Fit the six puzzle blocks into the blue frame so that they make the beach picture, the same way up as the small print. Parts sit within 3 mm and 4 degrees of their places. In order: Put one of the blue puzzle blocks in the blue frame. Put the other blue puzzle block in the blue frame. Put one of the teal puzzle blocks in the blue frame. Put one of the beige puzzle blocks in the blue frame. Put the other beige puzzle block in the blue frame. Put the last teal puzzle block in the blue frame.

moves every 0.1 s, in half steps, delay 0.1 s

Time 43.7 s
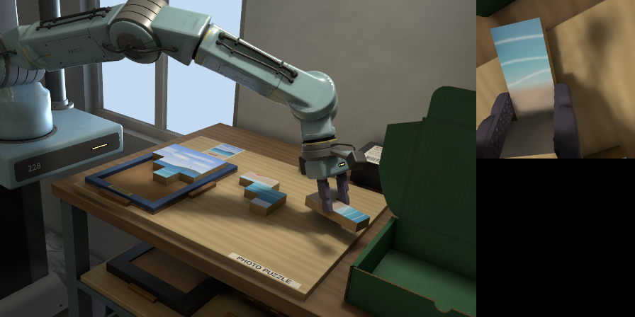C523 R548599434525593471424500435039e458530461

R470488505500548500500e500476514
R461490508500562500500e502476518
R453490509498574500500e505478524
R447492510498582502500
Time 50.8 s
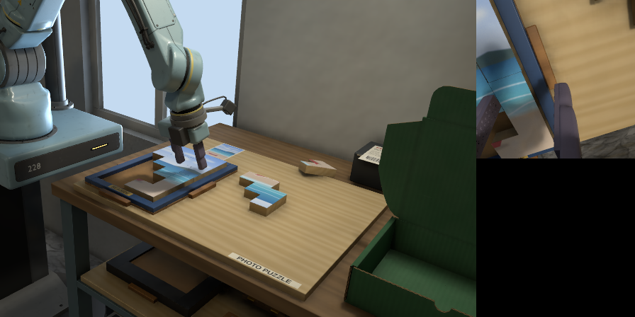C523 R490594462526596506573484434054e429481476

R600486547489526491500e553516579
R604490549493528491500e557524584
R606492553493528489500
R606494553495526489500
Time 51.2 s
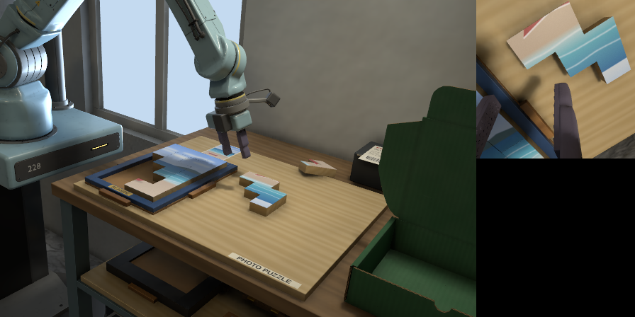C523 R512591473533594493557474422054e440484494

R606496551497526488500
R608496551496526486500
R600500551505522487500
R592504548515520490500
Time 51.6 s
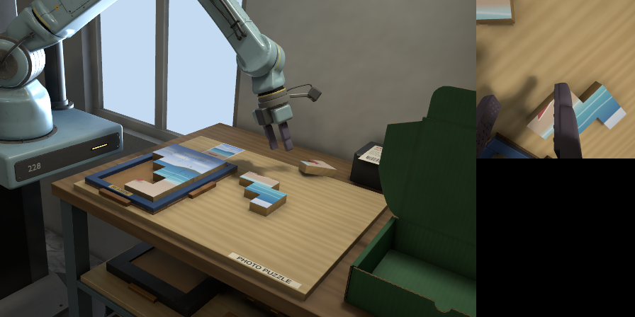C523 R535590485539591484539468414054e452494513

R579508540521516492500
R566512537523510493500
R547514525520506496500
R528518513514504496500
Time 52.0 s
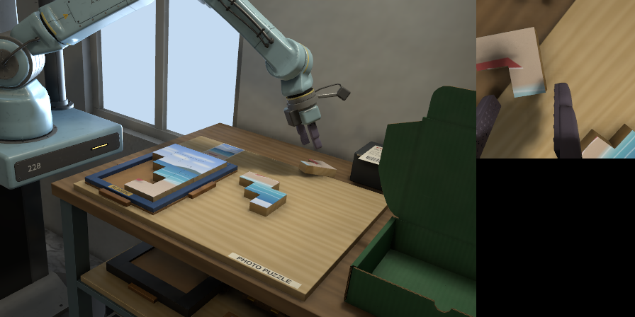C523 R551592494542590493528480406054e460505516

R513512507508502497500
hold
hold
R500502498
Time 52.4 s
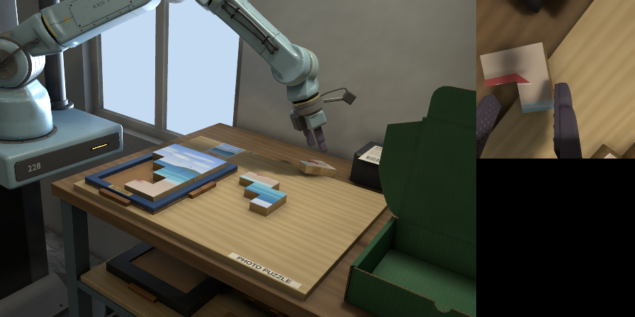C523 R554594495543590497526484405054e462508514

hold
hold
R500500498
hold
hold
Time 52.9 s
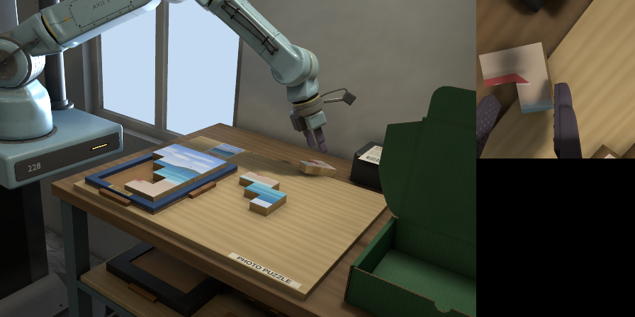C523 R554594495543590497526484405054e462509514

hold
R494518501
R490536501502500502500
R492544501
